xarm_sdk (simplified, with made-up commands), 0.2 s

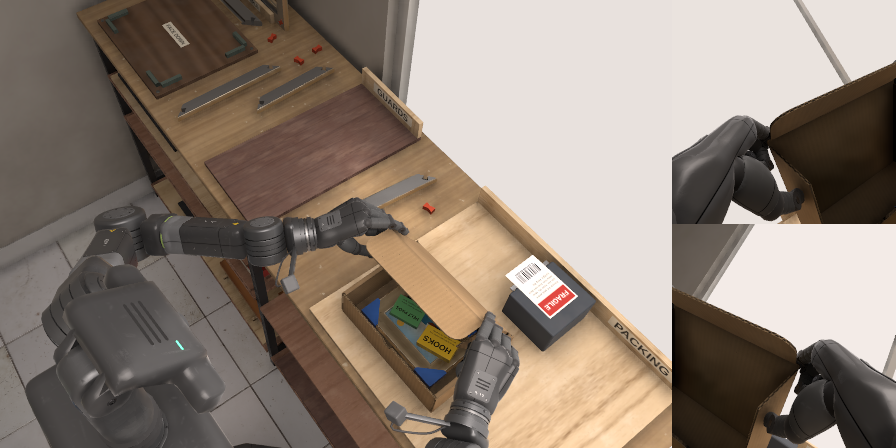R 498 -112 201, 68 48 -56, 55 17 81, 29, tips 16 17 125, 15 78 126, 7 43 74, -10 40 66, -21 40 59. L 499 111 201, 68 -47 -57, -56 17 -81, 29, tips 16 -17 124, 15 -77 126, 6 -43 75, -10 -40 66, -22 -39 60. Base. Camera 54 -307 1158, 34 44 -83, 79 -61 0
right.set_servo_cartesian([498.4, -111.6, 201.2, 124.5, -8.5, 119.6])
right.set_gripper_position(253)
right.move_thumb(15.9, 17.1, 124.6)
right.move_index(15.2, 77.9, 125.6)
right.move_middle(6.5, 43.5, 74.2)
right.move_ring(-10.4, 40.2, 66.0)
right.move_little(-21.3, 39.6, 59.1)
left.set_servo_cartesian([498.9, 111.1, 200.6, -124.9, -8.3, -119.0])
left.set_gripper_position(254)
left.move_thumb(15.8, -16.8, 124.3)
left.move_index(15.4, -77.5, 125.6)
left.move_middle(6.2, -43.4, 74.5)
left.move_ring(-9.7, -40.1, 66.3)
left.move_little(-21.7, -39.0, 60.0)
base.move(0.0, 0.0, 0.0)

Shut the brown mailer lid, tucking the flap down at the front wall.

right.set_servo_cartesian([482.5, -111.0, 182.5, 116.7, -4.1, 119.9])
right.set_gripper_position(251)
right.move_thumb(16.9, 16.1, 123.6)
right.move_index(15.1, 76.9, 125.6)
right.move_middle(5.9, 42.8, 74.3)
right.move_ring(-10.0, 40.5, 65.9)
right.move_little(-21.0, 39.5, 59.2)
left.set_servo_cartesian([482.6, 109.7, 183.0, -116.5, -3.5, -119.8])
left.set_gripper_position(258)
left.move_thumb(18.5, -15.8, 124.4)
left.move_index(14.9, -77.3, 125.5)
left.move_middle(6.2, -43.4, 74.8)
left.move_ring(-9.8, -40.1, 66.5)
left.move_little(-21.5, -39.1, 59.5)
base.move(-0.1, -0.1, 0.0)
